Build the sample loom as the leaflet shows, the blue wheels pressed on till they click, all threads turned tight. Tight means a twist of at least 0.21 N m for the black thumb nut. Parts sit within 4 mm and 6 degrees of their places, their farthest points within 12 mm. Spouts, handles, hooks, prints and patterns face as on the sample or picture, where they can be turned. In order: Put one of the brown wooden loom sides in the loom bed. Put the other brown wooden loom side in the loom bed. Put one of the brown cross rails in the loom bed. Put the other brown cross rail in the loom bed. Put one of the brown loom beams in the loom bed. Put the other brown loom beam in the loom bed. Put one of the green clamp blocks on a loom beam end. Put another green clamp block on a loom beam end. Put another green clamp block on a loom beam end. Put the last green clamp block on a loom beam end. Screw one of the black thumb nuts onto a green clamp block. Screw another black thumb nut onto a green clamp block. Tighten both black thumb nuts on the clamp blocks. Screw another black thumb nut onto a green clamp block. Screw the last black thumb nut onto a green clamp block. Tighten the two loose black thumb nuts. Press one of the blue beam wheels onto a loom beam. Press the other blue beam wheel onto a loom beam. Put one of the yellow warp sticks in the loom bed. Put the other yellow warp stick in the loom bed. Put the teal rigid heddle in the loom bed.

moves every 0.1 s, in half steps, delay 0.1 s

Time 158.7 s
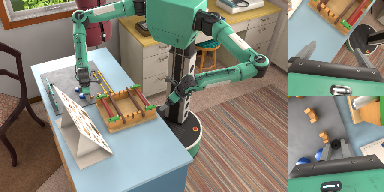C541 R402814608499600500523500403027e394709686 L527761541457585530557499582110e638707553

R503462499500498500500e497480501
R509434493500496500500e496466500
R517414486501492498500
R530408470501484498500
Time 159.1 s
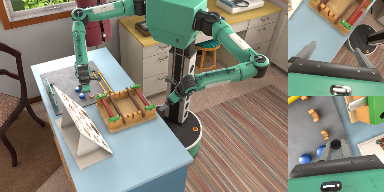C541 R403806607499600500524500403027e393704687 L527761541457585530557499582110e638707553

R546416454500478500500
R559434438500472500500
R567452431500468500500e523482425
R569468425500466500500e531486413
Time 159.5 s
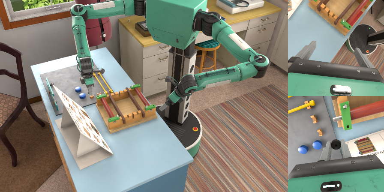C541 R412789598500600500539500408027e394697681 L527761541457585530557499582110e638707553

R572478424500464500500 Le494500498
R574486423500464500500
R573490420498464499500
R574500423498464499500
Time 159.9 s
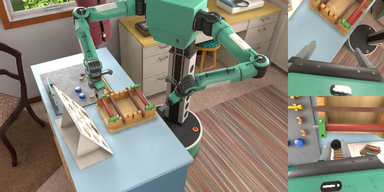C541 R427783580500600501562501421027e402695663 L527760541457585530557499582110e638706553

R574500423498462499500
R572500422498462499500
R572502424497464501500e569516421
R566504433499468502500e569516430
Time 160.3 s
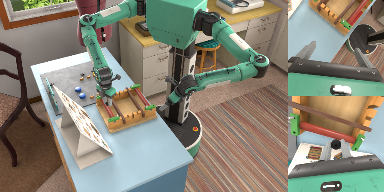C541 R443784563500600501581500442027e414699646 L527761541457585530557499582110e638707553

R556504441500474500500e564520442
R536508461498482499500e549514458
R519510480498490499500e529514478
R507504494498496499500
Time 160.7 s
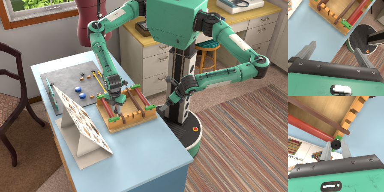C541 R455786550500600501591501459027e426702634 L527761541457585530557499582110e638707553

hold
hold
hold
R498504504
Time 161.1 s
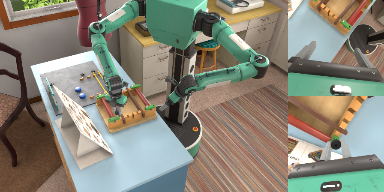C541 R456786549500600500592500461027e428703633 L527761541457585530557499582110e638707553

R498510504499498502500
R498510504
R498508504500500500500
R500504504
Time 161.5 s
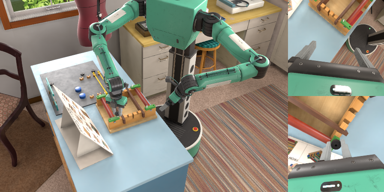C541 R456788549499600500592501461027e428704633 L527761541457585530557499582110e638707553

hold
R498498504
hold
R497498503
R497498501
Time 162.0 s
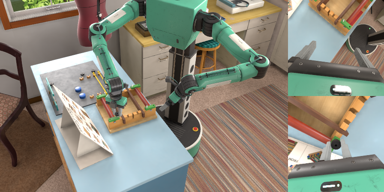C541 R456789549500600500592501461027e428704633 L527761541457585530557499582110e638707553

R500498500
R502498501
R504498502
hold
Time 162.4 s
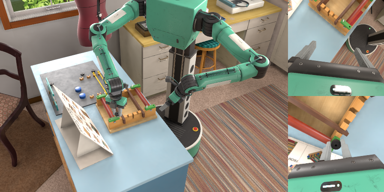C541 R456789549499600501592501461027e428704633 L527761541457585530557499582110e638707553

R502498505
hold
R500500504
R499502502
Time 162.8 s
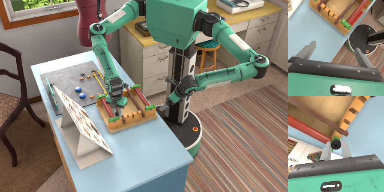C541 R456789549499600500592501461027e428704633 L527761541457585530557499582110e638707553

hold
hold
hold
R500504504
R500508504
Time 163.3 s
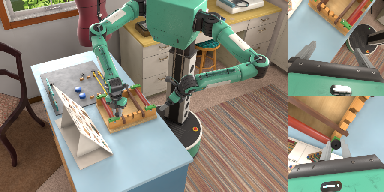C541 R456790549499600500592501461027e428705633 L527761541457585530557499582110e638707553

R501512503
R499510502500508500500
R501506503500546500500e509506495
R501506503500586500500
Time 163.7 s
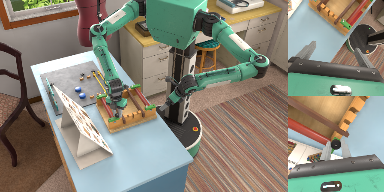C541 R456791549499600500589501455027e428706633 L527761541457585530557499582110e638707553

R501506503500606500500e506502496
R499506502500610500500
R499506502502610501500e509504495
R499506502502612501500
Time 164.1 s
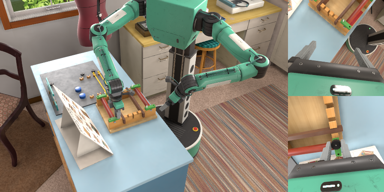C541 R456791549500600500533500406027e429705632 L527761541457585530557499582110e638707553

R499506502502612501500e509504493
R499506502502610501500
R499506502502610501500e508502497
R499506502502612501500
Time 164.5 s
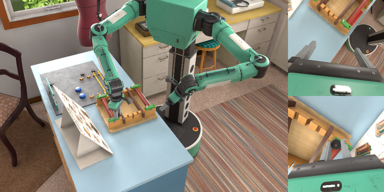C541 R456792549499600500454500411027e429705632 L527761541457585530557499582110e638707553

R499504502500612500500e506500496
R498504504500610500500
R498504504501610498500e508498492
R498504504500612500500
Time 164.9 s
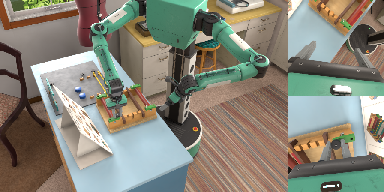C541 R456792549499600500404500473027e429704632 L527761541457585530557499582110e638707553

R498504504500612500500
R498504504501612498500e504506495
R498504504500610500500
R500504504500610500500e507500494
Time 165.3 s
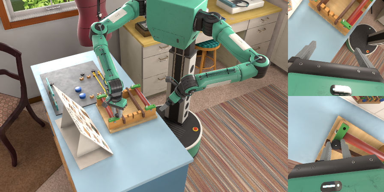C541 R456792549500600500415500552027e429702631 L527761541457585530557499582110e638707553

R500504504500612500500
R500504504500612500500e510496491
R500504504500610500500
R500504504502610501500
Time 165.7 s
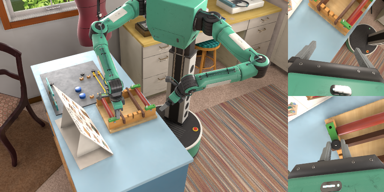C541 R456792549499600500480500598027e430701631 L527761541457585530557499582110e638706553

R500504504500612500500e507500494
R500502504500612500500
R500502504502610501500
R501502503500602500500e509498493
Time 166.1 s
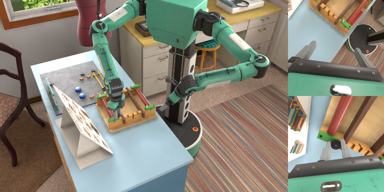C541 R456792549499600500558501582027e430699631 L527761541457585530557499582110e638707553

R501502503500566500500
hold
hold
hold
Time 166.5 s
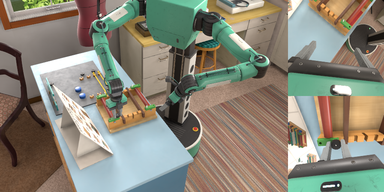C541 R456792549499600500584501553027e431698630 L527761541457585530557499582110e638707553

R501502503501502498510
R501502503501502498506
R498502504500500500500
R498498504
R498496504500476500500
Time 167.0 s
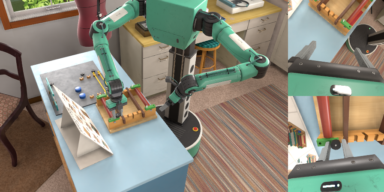C541 R456792549499600500585500553033e431699630 L527761541457585530557499582110e638707553

R500496504500432500500
R498500504498400499500e503510497
R498500504498390499500
R499498502500388500500
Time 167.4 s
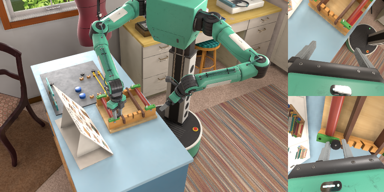C541 R456792549499600500555500584033e430699630 L527761541457585530557499582110e638706553

R500498504500388500500e503514497
R499496502500388500500
R499498502498390499500
R500490504498414499500e501502498
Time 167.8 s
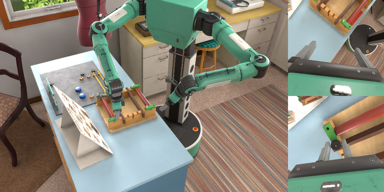C541 R456792549499600500475500597033e430701631 L527761541457585530557499582110e638707553

R497476507500456500500e497490501
R490456518500482500500e485474509
R478442541500482500500
R465442561500474500500
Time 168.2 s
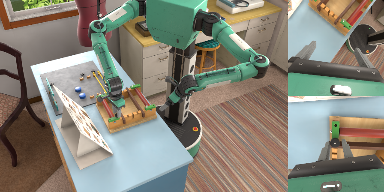C541 R455788550500600500437500578033e427698633 L527761541457585530557499582110e638707553

R459462576500466500500
R455482579500464500500
R457494580501464498500e451488559
R458500578503464499507e454490561 Le494504498
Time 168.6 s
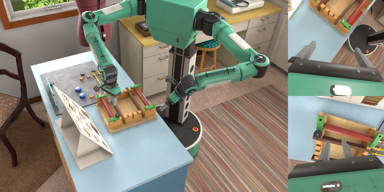C541 R447779564499600499421500561033e414691646 L527761541457585530557499582110e638706553

R457502580502462501500e456496562
R455506579500462500500e460494563
R456514581500464500500 Le494504498
R455510579500464500500
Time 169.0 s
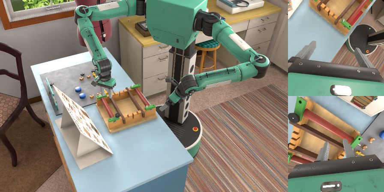C541 R438780581500600500407500537040e404689660 L527761541457585530557499582110e638707553

R455512579500464500500
R456516581502464501500
R457514580502464501500
R458512578500464500500
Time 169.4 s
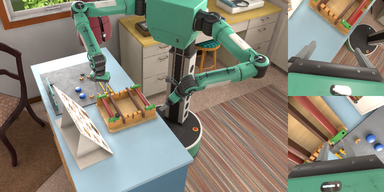C541 R428783598499600500401499510040e396689676 L527761541457585530557499582110e638707553

R458512578500462500500
R457512580501462498500e484500574
R457514580500464500500
R458512578500464500500
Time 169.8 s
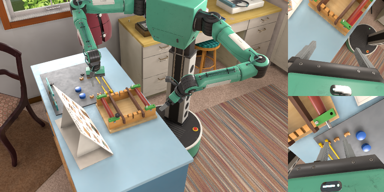C541 R419786614500600500402500482040e392690693 L527761541457585530557499582110e638707553

R458512578502464501500
R458512578500464500500
R458514578500462500500e499520582
R458514578500462500500e505520585
